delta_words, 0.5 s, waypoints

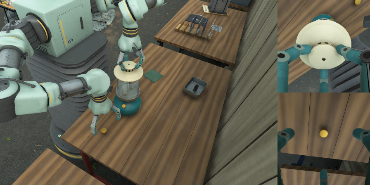R -112 672 447, 0 100 0, 66 0 -76, 122, tips 0 -69 147, 60 34 146, -60 34 146. L -7 497 625, 0 100 0, -64 0 -77, 54, tips 0 35 147, 30 -17 146, -31 -18 146. Base. Camera 790, 5 73 68, 100 -7 0

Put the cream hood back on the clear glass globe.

R right 0 open 1t500500500i500500500m500500500 L right 1 down 27 close 15t500488497i488509496m514508496 B500500500
